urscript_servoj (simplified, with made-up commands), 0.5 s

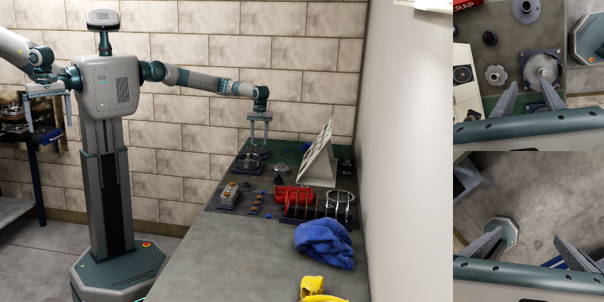R joints -19 131 20 119 124 -70 37, 466 -381 415, 0 0 -100, 0 -100 0, 128. L joints 8 74 -4 95 76 -94 -39, 466 636 160, 3 -4 -100, -71 -70 1, 55. Torso joints 855. Base. Camera 2116 -720 880, -77 54 -34, 57 82 1
right: servoj([-0.3257, 2.2856, 0.3577, 2.0842, 2.1560, -1.2147, 0.6537])
right: rq_move(0)
left: servoj([0.1459, 1.2906, -0.0749, 1.6615, 1.3345, -1.6371, -0.6814])
left: rq_move(146)
set_torso([0.855])
set_base([0.000, 0.000, 0.0000])

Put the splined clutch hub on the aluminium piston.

right: servoj([-0.3241, 2.2841, 0.3562, 2.0873, 2.1543, -1.2136, 0.6553])
left: servoj([0.6621, 1.0682, -0.2967, 1.1038, 1.0909, -1.7011, -1.0228])
left: rq_move(149)
set_base([0.000, 0.000, 0.0005])
